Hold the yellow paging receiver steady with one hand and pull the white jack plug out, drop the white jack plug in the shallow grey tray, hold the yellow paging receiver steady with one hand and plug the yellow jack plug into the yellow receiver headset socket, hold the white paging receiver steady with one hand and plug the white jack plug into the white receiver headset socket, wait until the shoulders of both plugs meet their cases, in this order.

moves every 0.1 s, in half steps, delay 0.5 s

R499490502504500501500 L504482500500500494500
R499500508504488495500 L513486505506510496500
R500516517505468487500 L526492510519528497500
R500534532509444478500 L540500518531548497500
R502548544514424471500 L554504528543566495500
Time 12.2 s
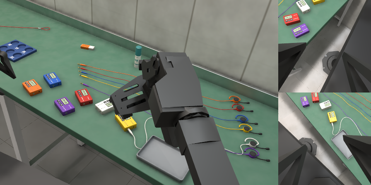C539 R506605365484584551586486549066 L420624400561580499494503400066

R502550550520410467500 L561504531550578494500
R498550553525404465500 L565506532553584491500
R498548553529404464500 L565506530555586487500
R496550554533404466500 L564506528555586485500
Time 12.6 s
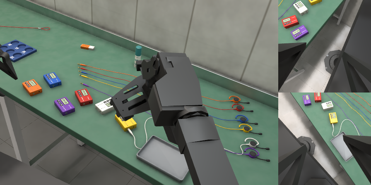C539 R506606366483585550579482558066 L421625400560580498484509402066

R498550553537406465500 L565504526554584483500
R500552554542408465500 L565500526555584481500
R500552554544410464500 L565502526556584479500
R501552556547412463500 L564504528556584477500
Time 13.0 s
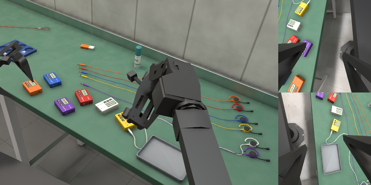C539 R506615373475584547534462586066 L429629403559581493443535425066

R499552556550414462500 L564506528557584475500
R499552556551416458500 L564504528556582473500
R500554554552418456500 L565502530557580471500
R501554556555420453500 L565500530557580469500
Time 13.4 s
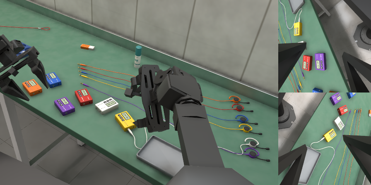C539 R505623381466581547473443578066 L438634406559580488420556477066

R502550559556422451500 L565498532559580465500
R501542563559422448500 L564498529560578463500
R502536561557428449500 L562498529562576462500
R503532557552434450500 L562500529562574462500
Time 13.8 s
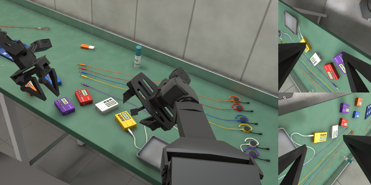C539 R505633390460577549427441535066 L447638409561577483431563536066

R504524551545446458500 L562498529563572460500
R500514543536460465500 L561496531564572459500
R498504533526474478500 L558494532562568458500
L557492531559562459500
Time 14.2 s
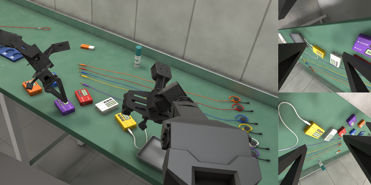C539 R505642398458574552409464477066 L456643412564573478470551581066

L551488529551550464500
L542486525540536471500
L531480519526522478500
hold
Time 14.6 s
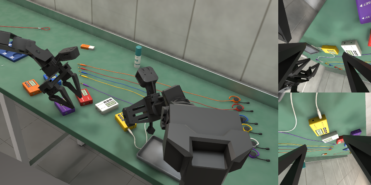C539 R506648404459573555416495446066 L464647415568569474518519597066

hold
R497482512 L513470511504500491500
hold
hold
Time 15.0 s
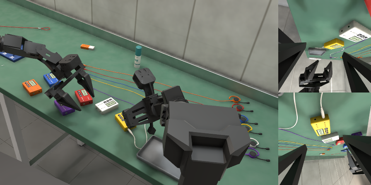C539 R506649405459572556418499442066 L471650418571565472546488588066

R495490517
R492504525505498498500
R486520535
R480534544505496498500
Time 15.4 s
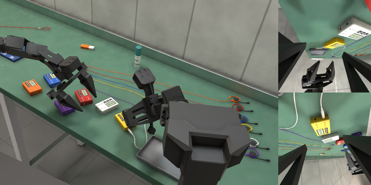C539 R506649405459572556418499442066 L472650418571564471549484586066

R476544551504496500500
R472552555504496500500
R473546552
R476532544504498501500
R482512534
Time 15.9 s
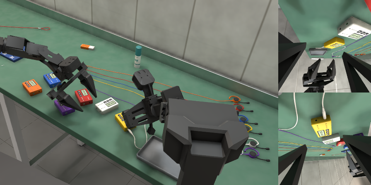C539 R505652406460573556418499442066 L472650418571564471549483585066

hold
hold
hold
R493484512506498500460
